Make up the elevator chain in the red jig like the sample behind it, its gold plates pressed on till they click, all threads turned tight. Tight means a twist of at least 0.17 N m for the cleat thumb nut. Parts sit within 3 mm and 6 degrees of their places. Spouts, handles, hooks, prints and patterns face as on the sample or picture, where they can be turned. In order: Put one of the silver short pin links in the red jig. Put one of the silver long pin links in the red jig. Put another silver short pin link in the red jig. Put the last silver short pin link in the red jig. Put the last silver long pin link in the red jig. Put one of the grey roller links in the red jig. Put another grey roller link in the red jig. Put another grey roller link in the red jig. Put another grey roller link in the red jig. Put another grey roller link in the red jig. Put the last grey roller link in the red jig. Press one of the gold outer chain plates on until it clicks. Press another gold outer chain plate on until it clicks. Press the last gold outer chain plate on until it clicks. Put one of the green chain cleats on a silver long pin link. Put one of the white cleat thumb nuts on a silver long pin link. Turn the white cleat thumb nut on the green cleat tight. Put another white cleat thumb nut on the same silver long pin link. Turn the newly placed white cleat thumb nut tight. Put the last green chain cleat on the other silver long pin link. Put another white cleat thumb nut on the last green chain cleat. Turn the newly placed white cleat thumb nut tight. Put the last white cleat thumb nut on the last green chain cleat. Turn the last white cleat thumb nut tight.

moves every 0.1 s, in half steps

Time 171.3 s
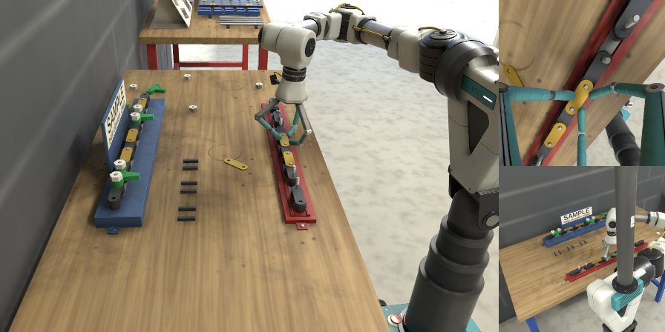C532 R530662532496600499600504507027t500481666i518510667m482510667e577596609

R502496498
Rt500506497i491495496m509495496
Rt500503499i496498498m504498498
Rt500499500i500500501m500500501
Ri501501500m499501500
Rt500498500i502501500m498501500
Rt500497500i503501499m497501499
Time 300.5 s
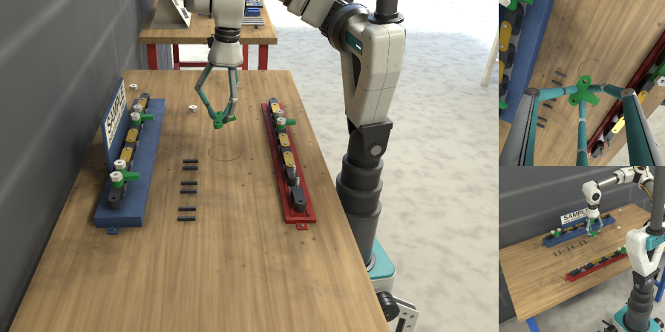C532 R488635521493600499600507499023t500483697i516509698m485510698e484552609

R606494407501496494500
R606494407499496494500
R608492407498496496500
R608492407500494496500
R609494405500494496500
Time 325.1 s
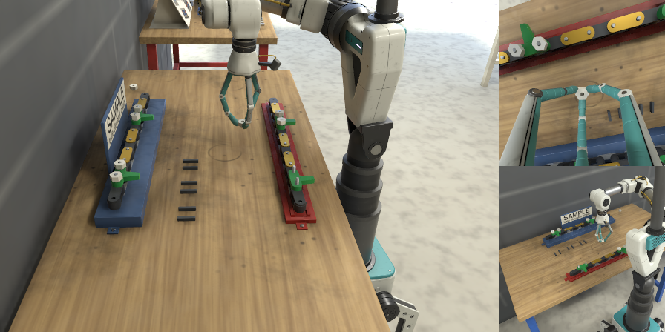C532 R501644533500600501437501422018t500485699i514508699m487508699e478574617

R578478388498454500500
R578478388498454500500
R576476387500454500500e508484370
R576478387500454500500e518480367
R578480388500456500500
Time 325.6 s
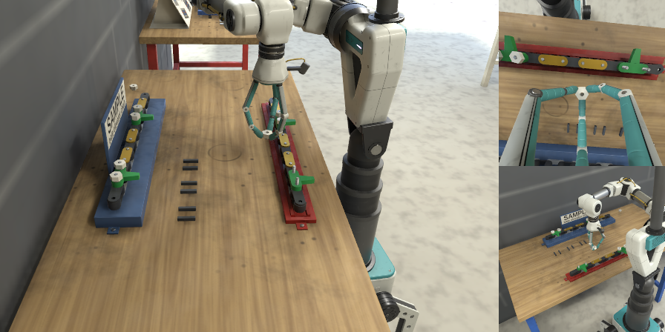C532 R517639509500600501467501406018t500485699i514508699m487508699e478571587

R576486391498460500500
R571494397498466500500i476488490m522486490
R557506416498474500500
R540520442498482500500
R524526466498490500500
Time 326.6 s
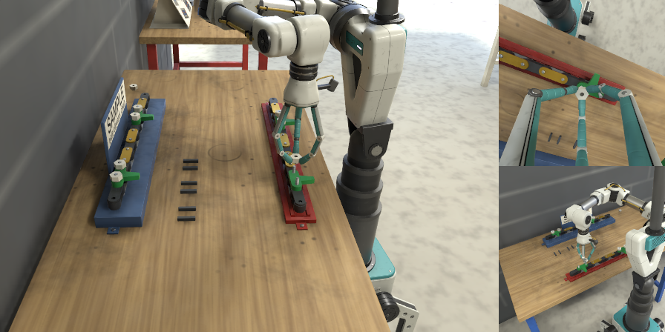C532 R532643488500600500492500400018t500485699i513508699m487508699e485572563

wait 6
R502500500
Rt500516495i477487490m523487490
hold
hold
hold
R500504500
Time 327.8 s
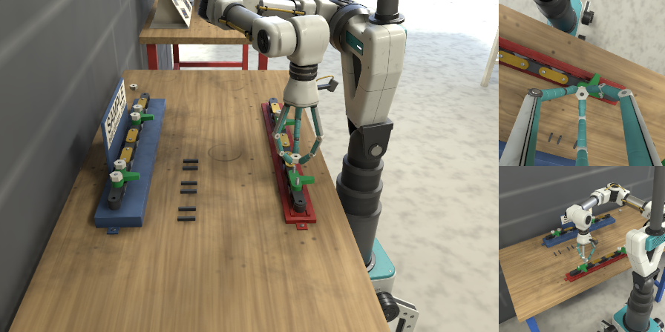C532 R532643488500600500492500400018t500484699i514508699m487508699e485573563

R500508500
hold
R500504500
R502506500
R502510498
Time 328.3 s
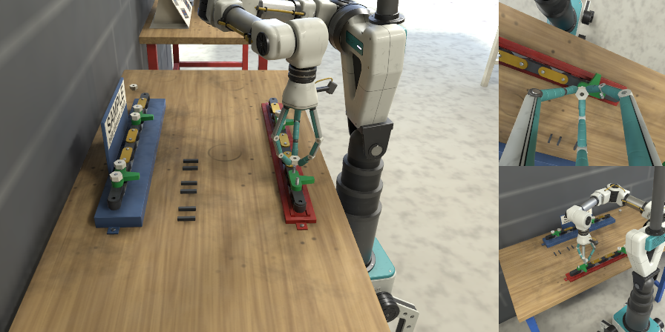C532 R531645488500600500492500400018t500484699i514508699m487508699e484573563

R502512498
R502512498
R502512500
R502514500
R502514500
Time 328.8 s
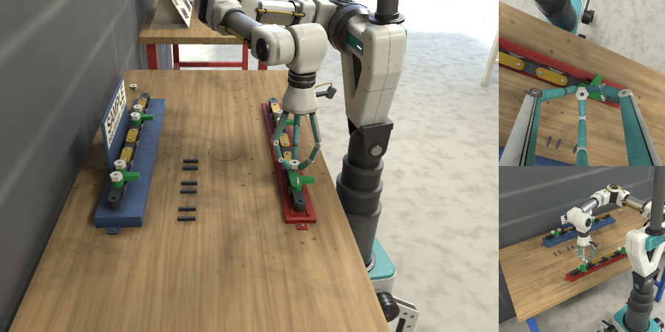C532 R531648488500600500492500400018t500484699i514508699m487508699e484575563

R502514498
R502510498
R502508498
R502504500
hold
hold
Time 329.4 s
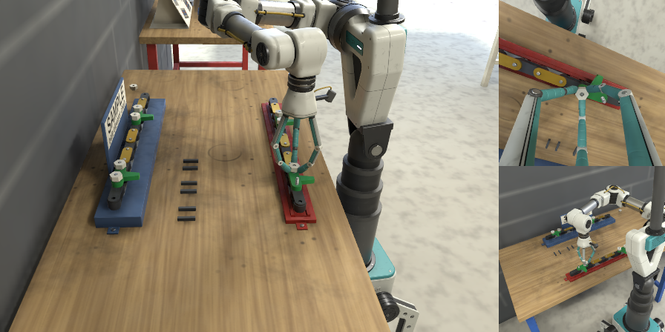C532 R531649488500600500492500400018t500484699i514508699m487508699e484576563

hold
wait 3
R502502500500544500500
R502502500500590500500
R502502500500626500500e504478502
R502502500500638500500
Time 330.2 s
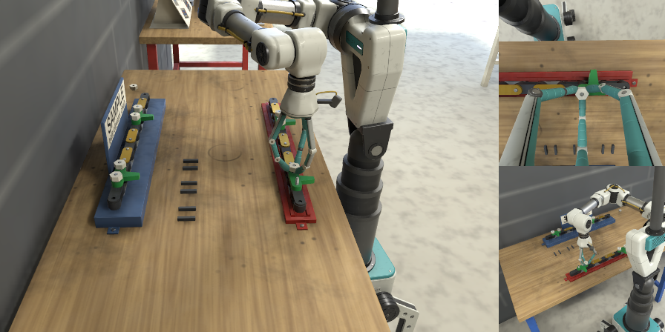C532 R531649488500600500446500416018t500484699i514507699m488508699e484574563

R502502498500642500500
R502502498500642500500
R502502498500642500500i476489490m522486490
R502502498500642500500
R502502498500642500500e508470501
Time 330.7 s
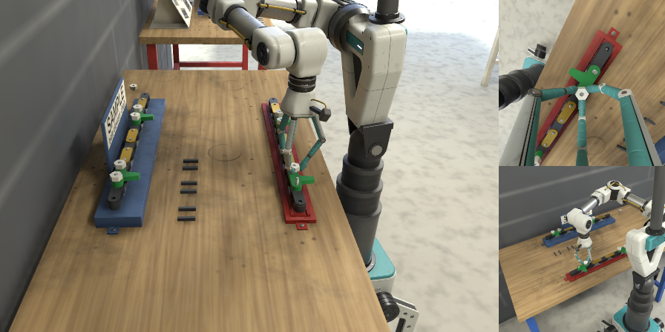C532 R531650488500600500400500502018t500484699i514508699m487508699e485569563

R502502498500642500500
R502502498500642500500
R502502500500642500500
R500502500500644500500e510464505
R500502498500644500500
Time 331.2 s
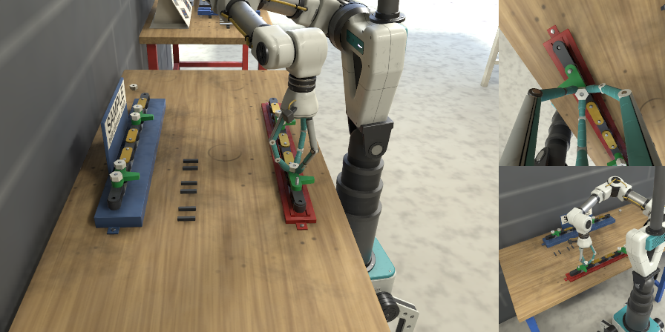C532 R531650488500600500449500586018t500484699i514508699m487508699e487562564

R500502498500644500500
R502500498500642500500
R502502500500642500500
R502502500500642500500
R500502500500642500500e522454498
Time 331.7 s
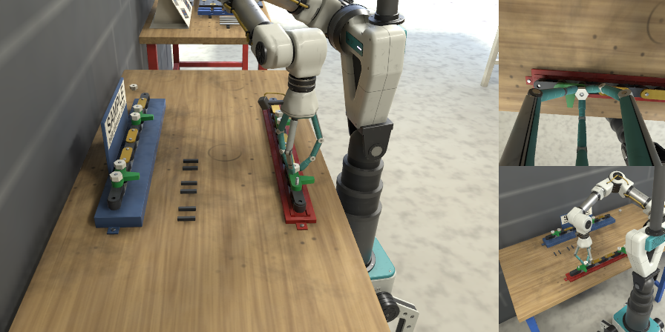C532 R531650488500600500547500588018t500484699i513508699m487508699e491554564

R500500500502642500500
R502500500502642500500
R502502500500642500500
R502502500500640500500
R502500500500640500500
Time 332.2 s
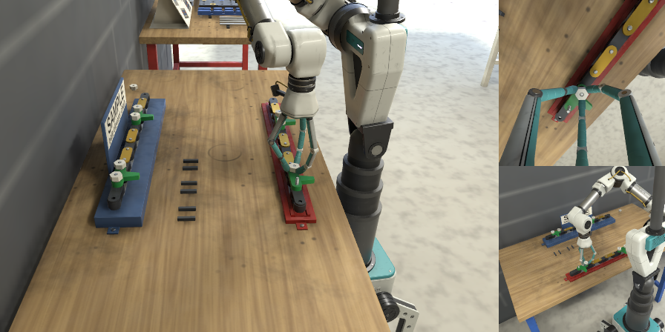C532 R531650488500600500600500506018t500484699i513508699m487508699e496544563

R500500500500642500500e541448492
R500500500500634500500
R502500500500596500500
R502500500500552500500
hold
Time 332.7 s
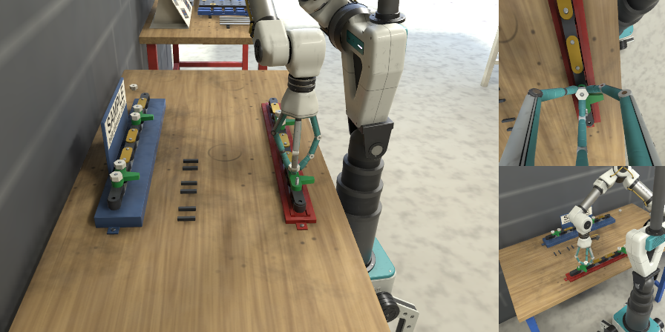C532 R531650488500600500579500439018t500485699i513508699m487508699e504535562

hold
hold
hold
R502500500500496500500t500508498i488494496m512493496
R502500500500490500500t500499500i500500501m500500501
R502500500500474500500i501500500m499500500
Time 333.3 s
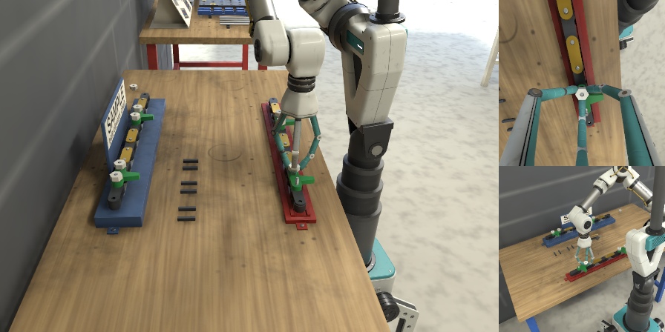C532 R531650488500600500579500439020t500484699i514509699m486509700e504535562

R502502498500456500500t500498500i501500500m499501500
R502502498500424500500t500498500i502501499m499501499
R502500498500396500500t500498500m499502500
R502498498500378500500t500496500i504502500m496503500
R502498500500370502500t500496500m496503500
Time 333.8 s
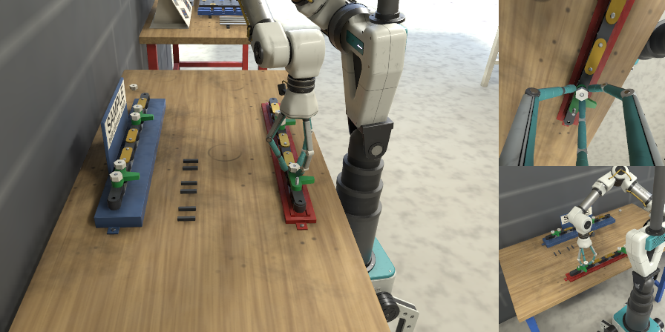C532 R531650488501600500600499491028t500480699i517511699m483511700e498541563

R502498500500368502500m497501499
R502498500500366502500i501500500m499500500
R502498498500366500500m500499500
R502498498500366500500
R502498498500366500500e479538504
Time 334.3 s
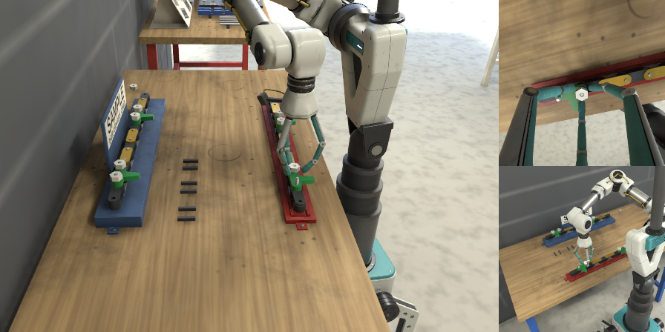C532 R531650488501600500557500582033t500477699i520511699m480512699e491552564

R502500500500366502500
R502500500500368502500
R502500500500368502500
R502498498500366500500
R502498498500366500500
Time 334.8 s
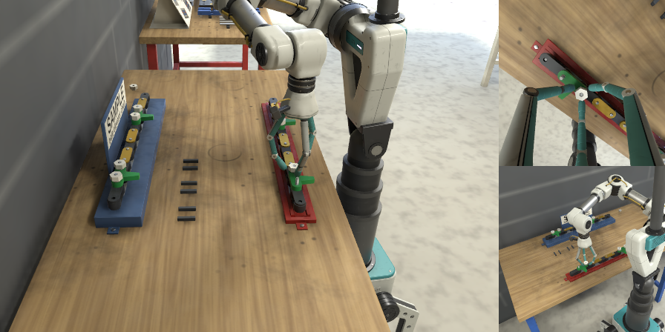C532 R531650488500600500465500594033t500477699i520511699m480511699e488560564

R502498498500366500500
R502500498500366500500
R502500500500366500500
R502498498500366500500e492526501
R502498498500366500500
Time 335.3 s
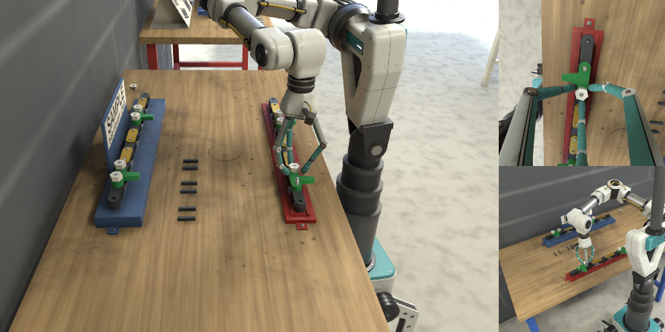C532 R531650488500600500403500524033t500477699i520511699m480511699e486567564

R502498498500366502500
R502500500500366502500
R502500500500366500500
R502498500500366500500
R502498498500366500500
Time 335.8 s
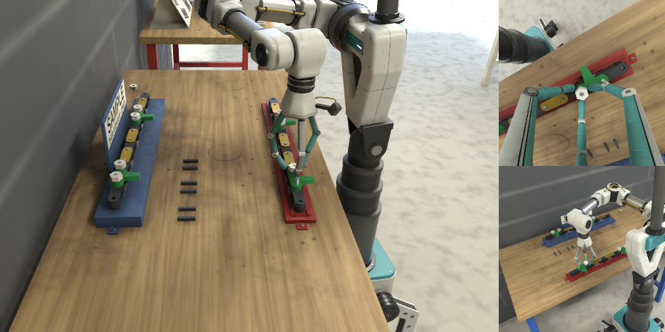C532 R531650488500600500426500433033t500477699i520511699m480511699e484573563

R502498498500366500500
R502500498500374500500
R502498498500410500500
hold
R504498500500482502500
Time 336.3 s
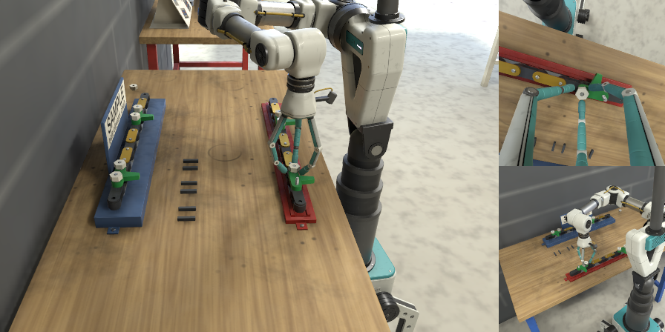C532 R531650488501600500483500401033t500477699i520511699m480511699e484577563

hold
hold
R502500498
Rt500504500i496498500m504498500
hold
Rt500504500i496498500m504498500
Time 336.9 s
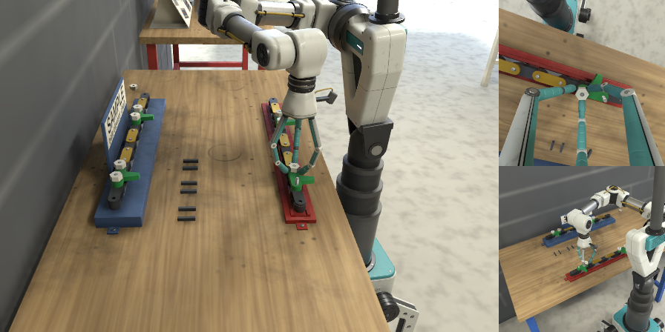C532 R531650488500600500485500401028t500479699i518510699m482510699e484577563

Rt500504500i496498500m504498500
Rt500504500i496497500m504498500
Rt500504500i501500500m504497500
Rt500503499i495497498m505497498
Rt500510496i486492494m513492494
Rt500512495i482490493m516491493
Ri483491494
R502498498500524500500i484491494
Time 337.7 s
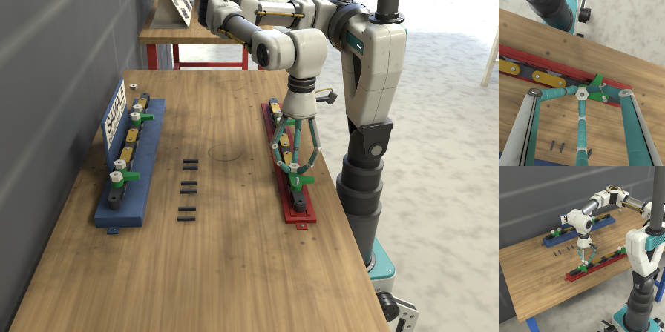C532 R531650488500600500485500401019t500484698i514508699m487508699e484577563

R502498498500566500500t500511497e502486502
R502498498500606500500
R502498498500628500500
R502498498500636500500
R502498498500640500500e504476502
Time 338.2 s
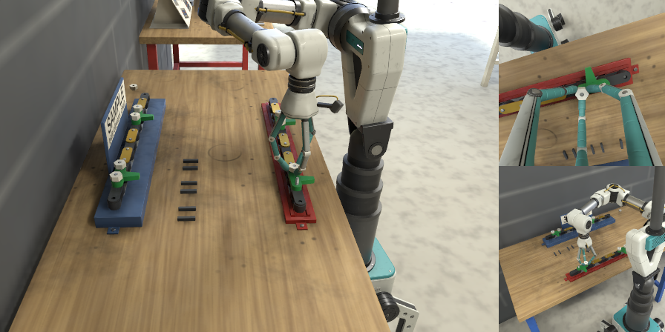C532 R531650488500600500433500426019t500484699i514508699m487508699e484573563

R502498500500640500500
R502498500500640500500
R502498498500640500500
R502498498500640500500e508470501
R502498498500640500500
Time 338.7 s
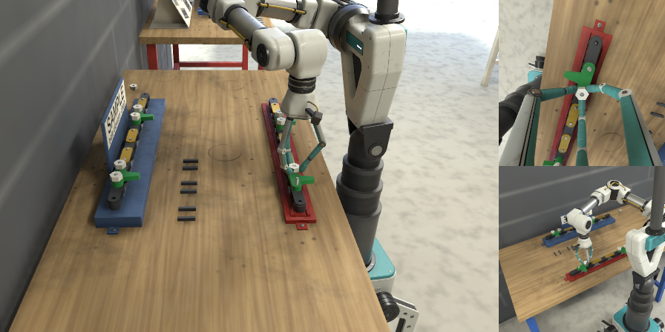C532 R531650488500600500402500517019t500484699i515508699m487508699e486568563

R500498498500638500500
R502498500500638500500
R500498500500640500500e512462503
R502498500500640500500
R502498500500640500500i483493494m514491494
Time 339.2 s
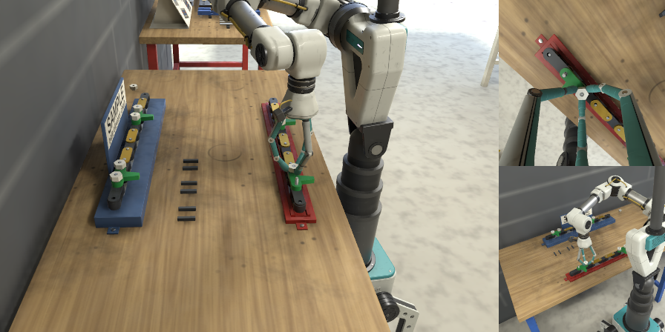C532 R531650488500600500471500596019t500484699i514508699m487508699e488560563

R502498500500640500500t500513495i481492493m516490493
R500498498500640500500t500512496i483492494m515490494
R502498500500638500500i484492494m515491494
R502498500500638500500t500513496i482491493m517490493e522458498
R502498500500640500500t500511496i485492494m515491494
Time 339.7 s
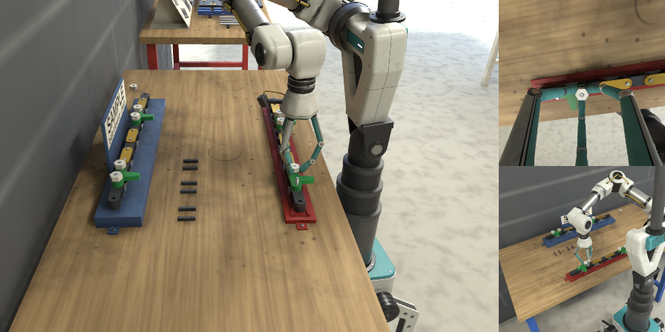C532 R531650488500600500565500576019t500484699i514508699m486508699e491552563

R502498500502640500500
R502498500502640500500t500511497
R502498500500638500500t500513496i483490493m518490493
R502498500500638500500t500514495i481489492m520489491
R500498500500640500500t500511497i485492495m515491494e541446494
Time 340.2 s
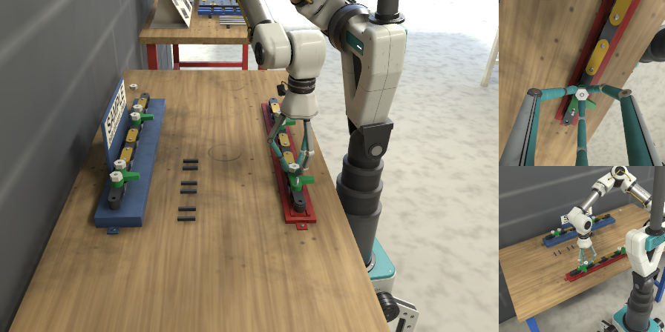C532 R531650488500600500599500485018t500484698i514508699m486508699e498542563

R500498500500616500500
R502496500500572500500
R502498500500532500500i484491494
hold
hold
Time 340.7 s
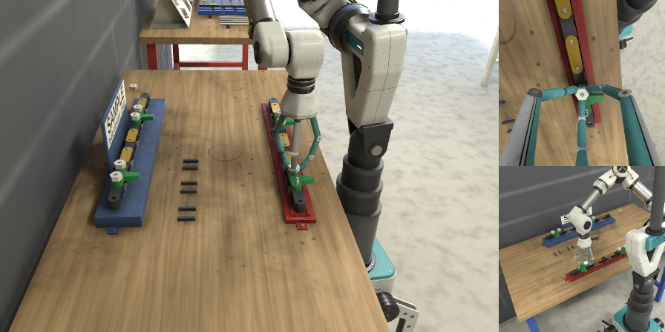C532 R531650488500600500579500438019t500484699i514508699m487508699e503536562

hold
R502498500500496500500t500508498i488494496m511493496
R502498500500490500500t500503499i496498499m504498499
R502498500500474500500t500499500i501500500m499500500
R502498500500456500500t500499500i501500500m499501500
